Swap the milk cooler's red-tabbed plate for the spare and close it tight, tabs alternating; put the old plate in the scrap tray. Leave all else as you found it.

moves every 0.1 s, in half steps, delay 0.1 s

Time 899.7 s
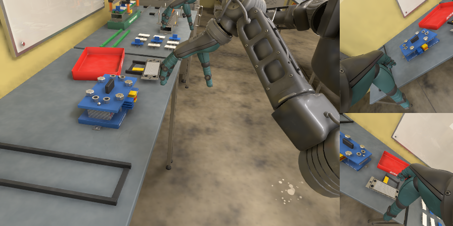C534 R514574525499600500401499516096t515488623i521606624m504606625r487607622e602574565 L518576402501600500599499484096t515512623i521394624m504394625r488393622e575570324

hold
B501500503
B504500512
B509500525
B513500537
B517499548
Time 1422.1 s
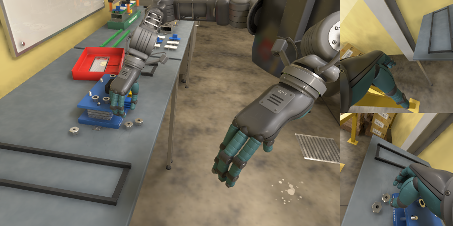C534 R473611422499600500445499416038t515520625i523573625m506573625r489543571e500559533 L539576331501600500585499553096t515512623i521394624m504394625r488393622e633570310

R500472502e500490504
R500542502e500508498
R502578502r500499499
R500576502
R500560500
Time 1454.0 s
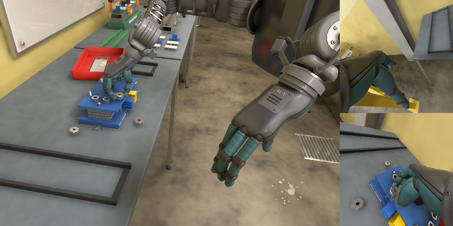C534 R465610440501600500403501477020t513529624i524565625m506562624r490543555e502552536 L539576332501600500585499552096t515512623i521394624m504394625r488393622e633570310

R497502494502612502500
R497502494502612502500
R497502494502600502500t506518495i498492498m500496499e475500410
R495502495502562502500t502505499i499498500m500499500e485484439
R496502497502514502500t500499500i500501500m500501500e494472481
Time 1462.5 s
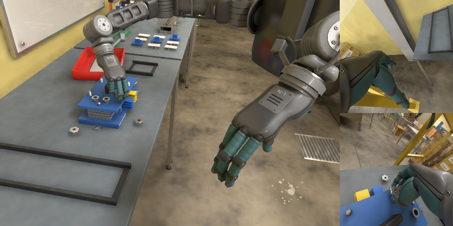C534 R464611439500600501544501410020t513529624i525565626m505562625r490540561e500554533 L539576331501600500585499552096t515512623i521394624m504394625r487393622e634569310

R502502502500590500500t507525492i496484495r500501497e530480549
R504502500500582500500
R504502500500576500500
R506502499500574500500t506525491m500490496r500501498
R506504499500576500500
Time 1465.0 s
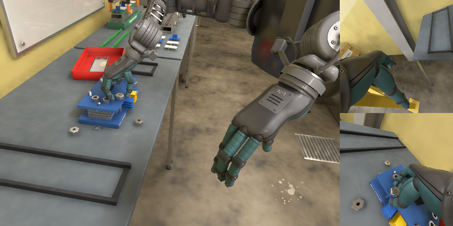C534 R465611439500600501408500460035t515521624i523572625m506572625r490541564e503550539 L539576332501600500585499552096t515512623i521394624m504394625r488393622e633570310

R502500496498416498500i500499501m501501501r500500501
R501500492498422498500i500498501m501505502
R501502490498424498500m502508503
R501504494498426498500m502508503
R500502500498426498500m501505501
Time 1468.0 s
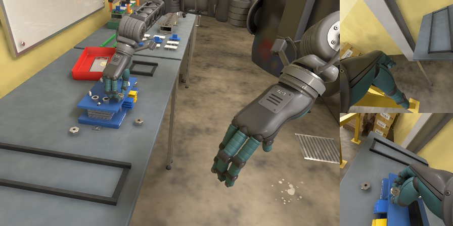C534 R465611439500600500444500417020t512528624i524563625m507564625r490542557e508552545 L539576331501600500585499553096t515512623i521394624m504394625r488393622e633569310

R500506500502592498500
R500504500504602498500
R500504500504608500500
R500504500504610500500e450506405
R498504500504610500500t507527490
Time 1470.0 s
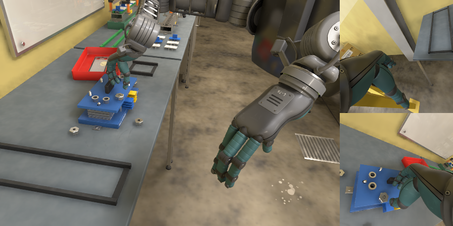C534 R465601447500600500423500563036t514520624i524572625m506571625r490541559e495546521 L539576331501600500585499552096t515512623i521394624m504394625r487393622e633570310

R511500611500438498500i499501500
R511500609498434500500t501501500r500500502
R509502610498434500500
R509508612498434500500r500500501
R508528604498436500500
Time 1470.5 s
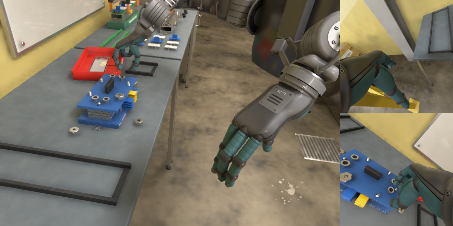C534 R467600476500600500401500512038t515520624i523573625m506573625r490540565e524550560 L539576331500600500585499552096t515512623i521394624m504394625r488393622e633570310

R507550594498440500500e635512554
R504568568498450502500e590506528
R503578540498460502500e546504511
R500568518500474500500
R499546506500484500500
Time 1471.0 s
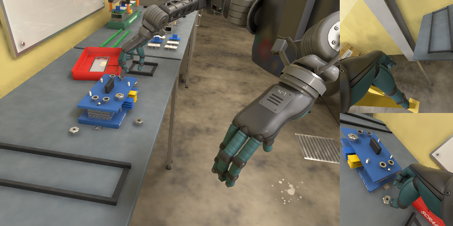C534 R469614497500600500407500463038t515520624i523573625m506573625r490540566e553552573 L539576331501600500585499553096t515512623i521394624m504394625r488393622e633569310

R500524500
R500510500
hold
hold
R500512500500482502500
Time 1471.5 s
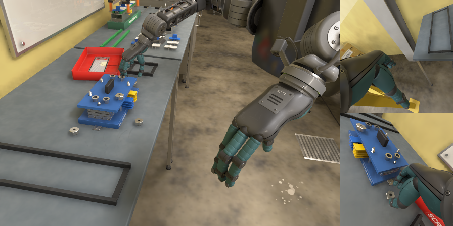C534 R469620498500600500410500456038t515520624i523573625m506573625r490540566e552552573 L539576331501600500585499553096t515512623i521394624m504394625r488393622e633570310

R500524500500464502500
R500532502500450500500
R498532502498446500500e481498494
R498528502498456502500
R498520500500470502500
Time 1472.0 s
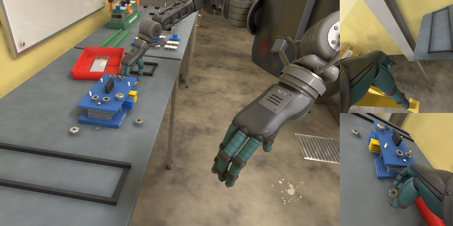C534 R469626498501600500429500430038t515520624i523573625m506573625r490540566e550550572 L539576331501600500585499552096t515512623i521394624m504394625r488393622e633569310

R500512500500484500500
hold
hold
Rt498501500
R502502500
R502498500
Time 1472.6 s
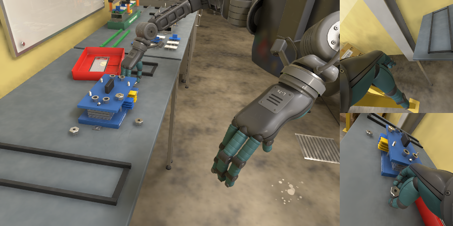C534 R469629498500600500440500420038t516520624i523573625m506573625r490540566e548551572 L539576331501600500585499552096t515512623i521394624m504394625r488393622e633569310

R502496500t499505500i500496500m501496500
R500496500
Rt500504500i500496500
Rt500504500i500496500m500496500
Ri500496500
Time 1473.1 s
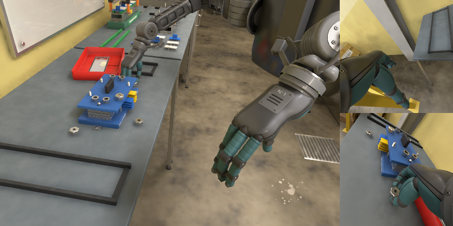C534 R469628498500600500440500420029t515525624i523569625m507569625r490540566e548551572 L539576331501600500585499553096t515512623i521394624m504394625r488393622e633569310

Rt500503500i500496500m500496500
Rt500499500i500501500m500496500
Rm500496500
Rt500504499i500498500m499500500
Rt501511498i500495499m500499499r500500498
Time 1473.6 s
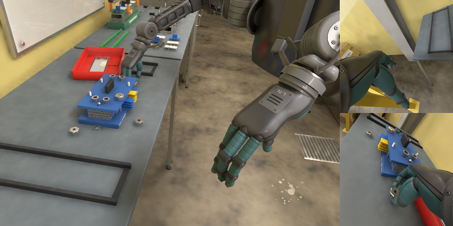C534 R469628498500600500440500420026t515525624i523568625m507564625r490540566e548551572 L539576331501600500585499553096t515512623i521394624m504394625r488393622e633569310

Rr500500497
Rt501508499m500497499
Rt501508498i499495499m500496498r500500497
Rt501509498i499494499m500495498r500500497
hold
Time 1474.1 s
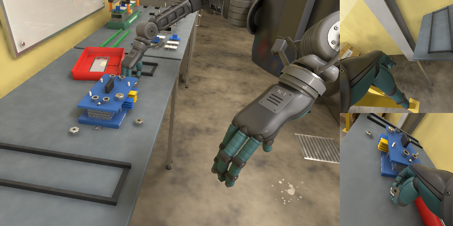C534 R469628498500600500440500420023t515528624i524567625m506565625r490540562e548551572 L539576331501600500585499552096t515512623i521394624m504394625r488393622e633569310

Rt501511498i499493499m500495499r500501497
R500494500500498500500t501511497
R500468500500492500500t501512497r500501497
R498440500500482500500i499493498m499494498r500501497
R493414495500464500500
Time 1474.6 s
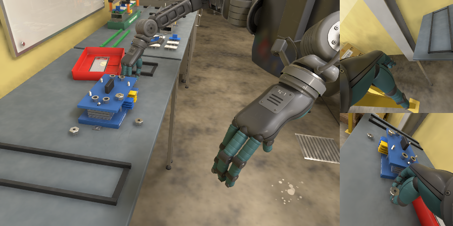C534 R469624498500600500443500418022t515528624i524566626m507565625r490542558e549551572 L539576331501600500585499552096t515512623i521394624m504394625r488393622e633569310

R484400486500446500500t501514496i499492497r500501499
R468402466500430500500t501515495m500493497r500501499
R450420450500420500500t501515496
R436448433500416500500
R427474426500416500500
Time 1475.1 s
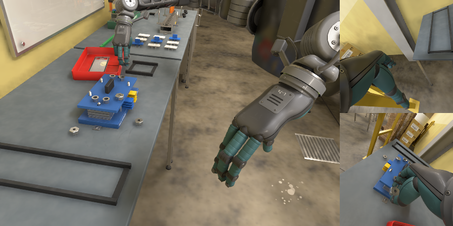C534 R461601490500600500497500400022t515528624i524566625m506564625r490543555e536551567 L539576331501600500585499553096t515512623i521394624m504394625r488393622e633569310

R424490420500418500500
R422498421500424502500e375482366
R427502426500436502500e401484365
R438504437500452502500e423494374
R459512459500468502500e455504411
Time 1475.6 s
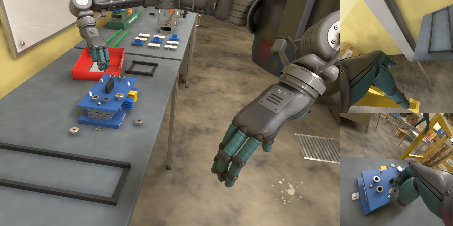C534 R442599470501600500560500420022t515528624i524566625m506564625r490543555e502547536 L539576331501600500585499553096t515512623i521394624m504394625r488393622e633569310

R479518478500482502500e478506450
R493516495e492502481
hold
hold
hold
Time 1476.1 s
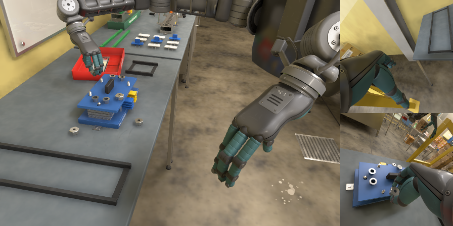C534 R438602466500600500569500428022t515528624i524566625m506564625r490543555e495547523 L539576331501600500585499553096t515512623i521394624m504394625r488393622e633570310

R511506505
R523514509
R524518513
R518516512
R509512507
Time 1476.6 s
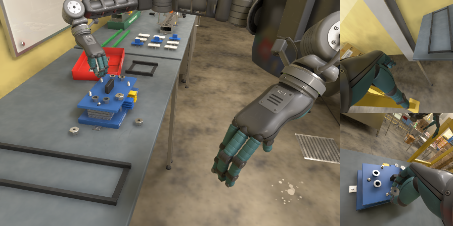C534 R442605468500600500569500428022t515528624i524566625m506564625r490543555e497548528 L539576331501600500585499552096t515512623i521394624m504394625r488393622e633569310

R504510502
R502510500
R500510500
R500508500
R500508500
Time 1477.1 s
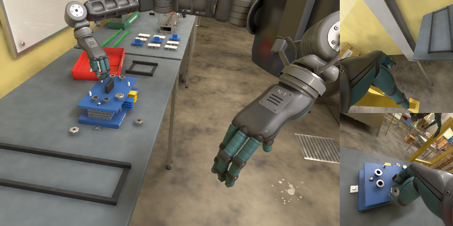C534 R443607468500600500569500428022t515528624i524566625m506564625r490543555e498549529 L539576331501600500585499553096t515512623i521394624m504394625r488393622e633569310

hold
hold
R500502502
R500498502
R500496504
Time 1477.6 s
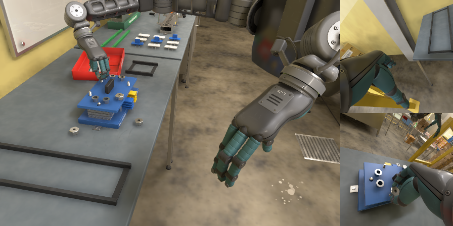C534 R443607468500600500569500428022t515528624i524566625m506564625r490543555e498549529 L539576331501600500585499552096t515512623i521394624m504394625r488393622e633569310

R501496506
hold
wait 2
R498502500
R498504500
R500506500
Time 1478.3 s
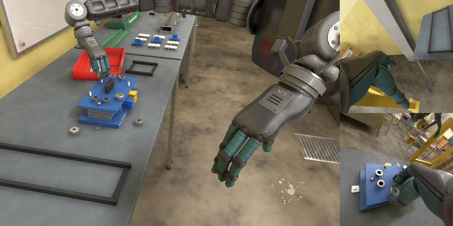C534 R443607469500600500569500428022t515528624i524566625m506564625r490543555e498549530 L539576331501600500585499553096t515512623i521394624m504394625r488393622e633569310

R500506500
hold
hold
R502502500
R502498500
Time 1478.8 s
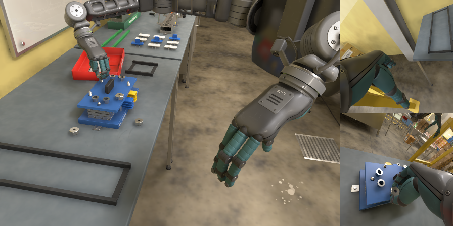C534 R443607469500600500569500428022t515528624i524566625m506564624r490543555e498549529 L539576331501600500585499552096t515512623i521394624m504394625r488393622e633569310

R500496500
R500496500t503515496i498492498m500494498
hold
hold
hold
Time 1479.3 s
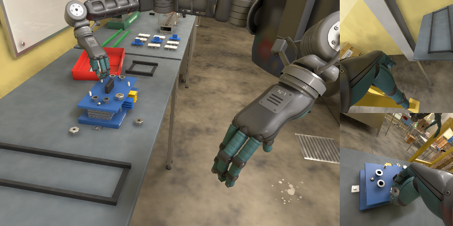C534 R443607469500600500569500428022t516528624i524566625m506564625r490543555e498549530 L539576331501600500585499553096t515512623i521394624m504394625r488393622e633569310

R500502500
R500504500
R500506500t500515496
R500506500
hold
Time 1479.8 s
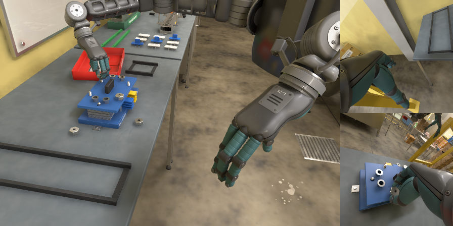C534 R443607469500600500569500428022t516528624i523566625m506564625r490543555e498549530 L539576331501600500585499553096t515512623i521394624m504394625r488393622e633569310

hold
R500500500
R500498500
R502496498
hold
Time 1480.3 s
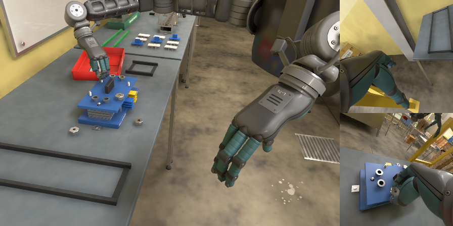C534 R443607469500600500569500428022t515528624i523566625m506564625r490543555e498549530 L539576331501600500585499552096t515512623i521394624m504394625r488393622e633570310

hold
R500498500
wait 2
R500502500
R500504500
R500506500
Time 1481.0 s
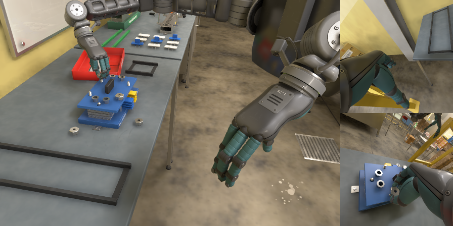C534 R443607469500600500569500428022t515528624i523566625m506564625r490543555e498549530 L539576331501600500585499553096t515512623i521394624m504394625r488393622e633569310

R500506500
hold
hold
hold
R500502500
R500504500
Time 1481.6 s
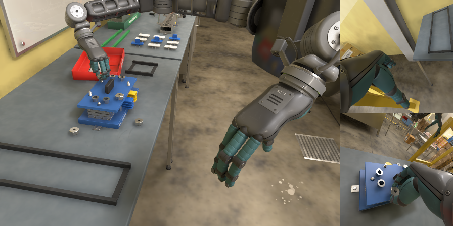C534 R443608469500600500569500428022t515528624i523566625m506564625r490543555e498550530 L539576331501600500585499553096t515512623i521394624m504394625r488393622e633569310

R500504500
hold
hold
R500504500t501518494i498490497m500493497
R500508500t501524492i498487497m500490496
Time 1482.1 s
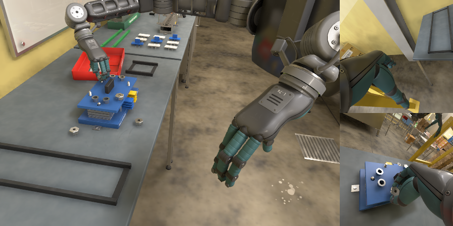C534 R443609469500600500569500428022t515528624i523566625m506564625r490543555e498550529 L539576331501600500585499553096t515512623i521394624m504394625r488393622e633569310

R500508500t501525491i498487496
R500506500500508500500
R500504500500544500500m500489496e519494538
R500506500500582500500t503524491
R500506502500604500500
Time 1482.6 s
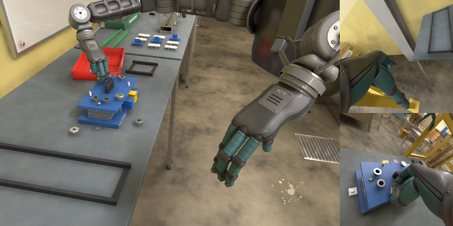C534 R443610469500600500552500415021t514529624i523566625m507564625r490543555e500550533 L539576331501600500585499552096t515512623i521394624m504394625r488393622e633569310

R502506502500606498500
R502504500500598498500
R502506500500588500500
R502506500500582500500
R502506500500578500500
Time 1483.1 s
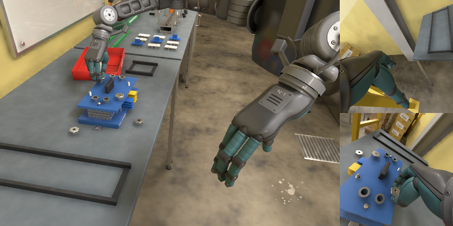C534 R443610469500600500467500405021t513528624i523565625m507564625r490543555e513549551 L539576331501600500585499552096t515512623i521394624m504394625r488393622e634569310

R502506498500576500500
R504506498502576500500
R502506500502576498500t505525492
R502506500502576498500
R502508500502584500500
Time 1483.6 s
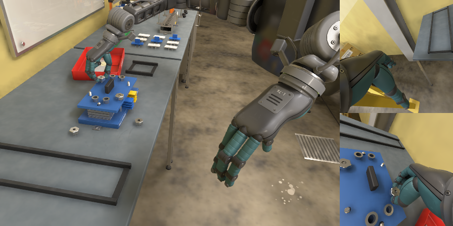C534 R443610469500600500414500448021t513528624i523565625m507564625r490543555e517550555 L539576331501600500585499553096t515512623i521394624m504394625r488393622e634569310

R502508500502592500500e464494466 Le500500498
R502508498502600500500
R502506500504604500500
R502508500504608498500t506526491
R500506500504610498500e441492414
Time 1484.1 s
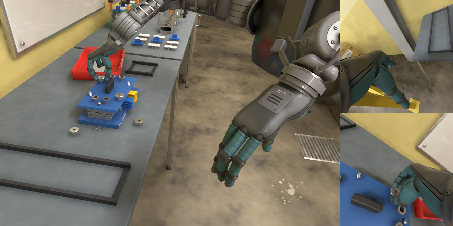C534 R443610469500600499405500532021t513528624i523565625m507564625r490543555e508548545 L539576331501600500585500553096t515512623i521394624m504394625r488393622e634569310

R500506500504610500500
R500506500504608500500
R500506500504586500500t503513497i499495499m500495498
R500506500502544500500t500501500i500500501m500499500
R500506500502490500500t500498500i500502500m500502500e502494504
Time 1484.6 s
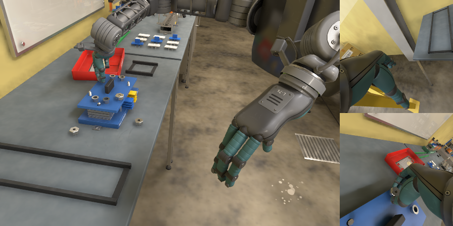C534 R443610469499600500463500593022t513527624i523565625m507564625r490543555e496548525 L539576331501600500585500553096t515512623i521394624m504394625r488393622e634569310

R500506500500438498500t501496500i500504500m500504500
R500502500500404498500t501496500i500505500m500504500
R502500502500394500500t500497500i500503500
R502500500498392500500t500498500i500501500m500502500r500499503
R500500500498392500500t501499500m500502500r500499505
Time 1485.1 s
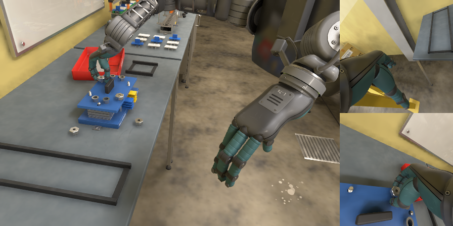C534 R443611469500600500413500550032t513522624i523570625m507569625r490543555e502548536 L539576331501600500585499552096t515512623i521394624m504394625r488393622e634569310

R500498500498394500500t501500500i500501500r500499506
R500498500496398500500r500499505
R500498500496404500500t501500500m499501500r500499505
R498498500496414500500r500499504
R496498500498422500500
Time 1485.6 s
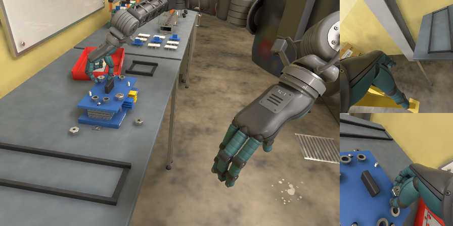C534 R443610469500600500408500460034t515522624i523571625m506571625r490541564e515550553 L539576331501600500585499552096t515512623i521394624m504394625r488393622e634569310

R496498502498424500500
R498498502498426502500
R498498502498426502500
R498500500498424500500e477492479 Le500502500
R498500498498420500500
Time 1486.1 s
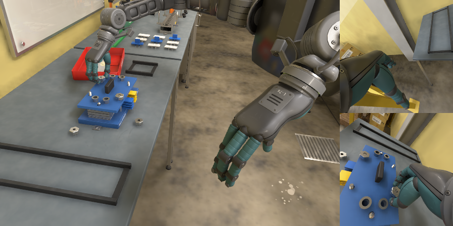C534 R443610469500600500454500411034t515522624i523571625m506571625r490541565e516550554 L539576331501600500585499553096t515512623i521394624m504394625r488393622e634569310

R498496498500416502500
R502500500500406500500
R500500500500396500500t500504500i500496500m500496500
R500500498500392500500e437500415
R500500498500400500500t500504500m500496500
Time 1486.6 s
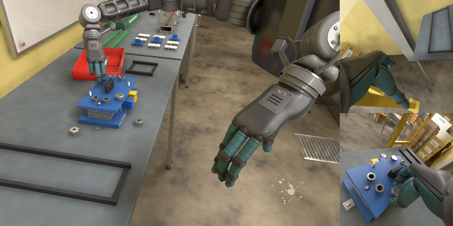C534 R443610469500600500537500407030t515524624i523569625m506569625r490541565e505550541 L539576331501600500585499553096t515512623i521394624m504394625r488393622e634569310

R500498498500436500500t500504500i500496500m500496500
R500502500500476500500t500499500i500501500m500496500
Rm500496500
R500500502t500501500i500499500m501500500
R500500502502506500500t501511498i500494499m500496499r500500499
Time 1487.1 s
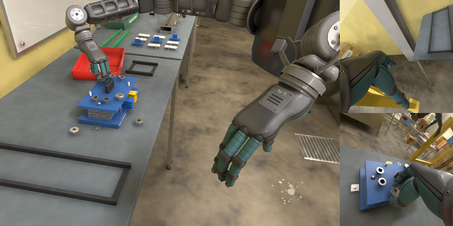C534 R443610469500600499569499427027t515525624i523568625m506565625r490541565e498550529 L539576331501600500585499552096t515512623i521394624m504394625r488393622e634569310

R500502502502544500500t501519495i499490498m500493497r500500497
R500502502502584500500t501516496i499492498
R502502504500604500500t502517495i499491497m500493497r500500497e555494590
R502502502500606500500t504518495i499490497m500492497r500500497
R504502502500598500500t505521494i498489497m500491496
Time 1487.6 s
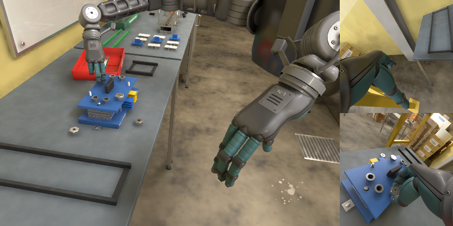C534 R442610469500600501516501401022t513528624i524566625m506564625r490541562e505549541 L539576331501600500585499553096t515512623i521394624m504394625r488393622e634569310

R504502500500588500500t505523492i498488496m499490495r500501497
R504502500498582500500r500501497
R504502498498578500500t505523492m500490496
R504502498500576500500r500501497
R504502498502574500500
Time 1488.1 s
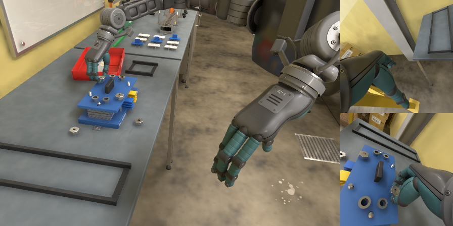C534 R442610469500600500442500418021t513529624i524566625m506563624r490542558e516549554 L539576331501600500585499552096t515512623i521394624m504394625r488393622e634569310

R505504495500576500500
R503504496500578500500
R503504496502582500500
R503504496502590500500t507523492i497487496r500501500e464492466 Le498500500
R502504496502600500500
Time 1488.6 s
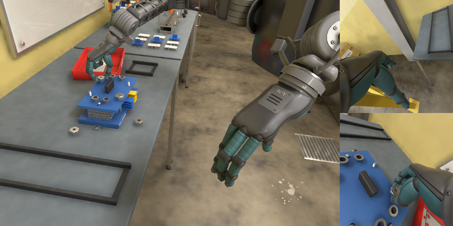C534 R443610469500600500403500477021t513529624i524565625m506564624r490543556e516550553 L539576332501600500585499552096t515512623i521394624m504394625r488393622e634569310

R502504496502604500500
R502504496502608500500e440488421
R500502496502608500500
R498502496504608500500m499492497
R498502498504608500500
